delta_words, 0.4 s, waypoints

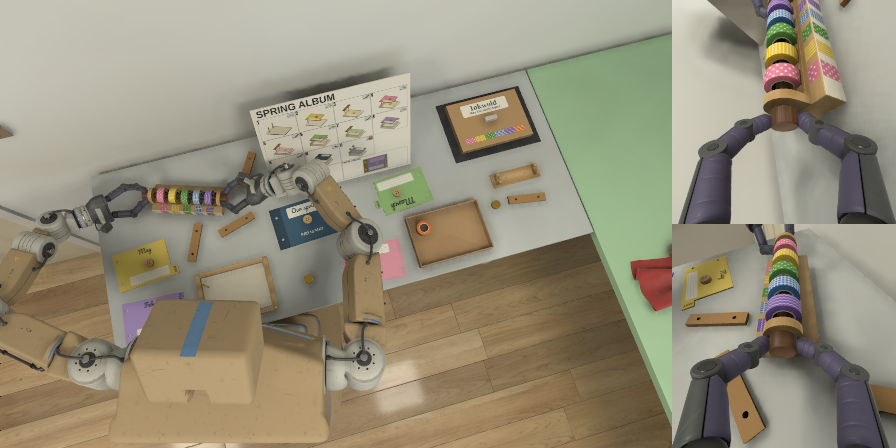R -305 1209 379, -85 52 -5, 5 17 98, 22, tips 0 -21 146, 0 18 146. L -543 1211 385, 81 33 48, -3 85 -53, 22, tips 0 20 145, 0 -19 146. Base. Camera 1264, 1 97 24, 100 -1 0

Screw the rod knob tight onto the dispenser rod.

R near 2 tipaway 29 tipright 1 open 7t500496500i500503500 L down 1 away 2 tipnear 30 tipleft 1 open 7t500503500i500497500 B500500500
